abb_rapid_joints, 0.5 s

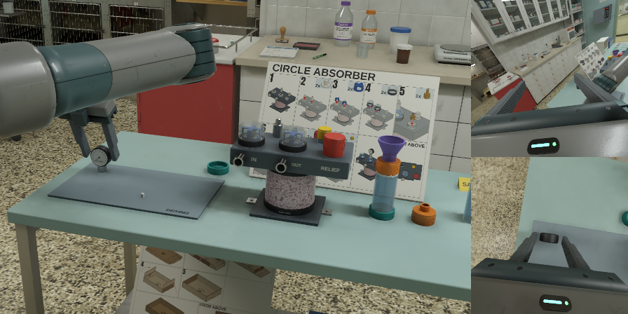R joints 91 18 -103 99 -114 72 78, 670 -8 57, 37 5 -93, 16 -99 1, 66. L joints 57 35 -10 138 -125 89 19, 601 184 443, 83 -52 -20, -55 -82 -17, 128. Torso joints 676. Base. Camera -390 -825 575, 85 37 -37, 41 -91 3
T_ROB_R: MoveAbsJ [91.1,18.2,-102.6,99.4,-113.5,72.2,77.8], vmax, fine, tool0;
T_ROB_R: g_MoveTo 66.5;
T_ROB_L: MoveAbsJ [56.5,35.4,-9.8,138.3,-124.6,88.5,19.5], vmax, fine, tool0;
T_ROB_L: g_MoveTo 128.0;
Set_torso [675.7];
Set_base [0.0,0.0,0.0];

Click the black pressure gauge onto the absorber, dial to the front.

T_ROB_R: MoveAbsJ [90.0,18.1,-103.1,99.2,-114.8,71.6,78.0], vmax, fine, tool0;
Set_base [-0.1,0.0,0.0];
